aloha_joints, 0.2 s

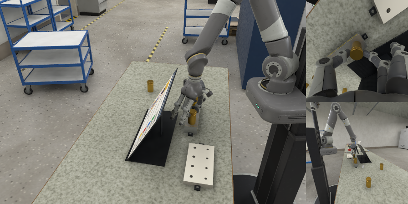R joints 49 24 48 136 -43 38 -20, 423 -35 115, 0 0 -100, 81 59 0, 33, tips 0 -30 176, 30 102 173, 0 26 178, -30 103 173. Torso joints 857. Base. Camera 652 1032 854, -3 -84 -54, -100 5 -2
[0.863, 0.413, 0.835, 2.371, -0.756, 0.657, -0.355, 0.22, 0.000, -0.030, 0.176, 0.030, 0.102, 0.173, 0.000, 0.026, 0.178, -0.030, 0.103, 0.173, 0.857, 0.000, 0.000, 0.000]

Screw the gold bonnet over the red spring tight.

[0.853, 0.408, 0.820, 2.370, -0.742, 0.653, -0.303, 0.12, 0.000, -0.017, 0.172, 0.030, 0.098, 0.175, 0.000, 0.005, 0.170, -0.030, 0.098, 0.175, 0.857, 0.000, 0.000, 0.000]
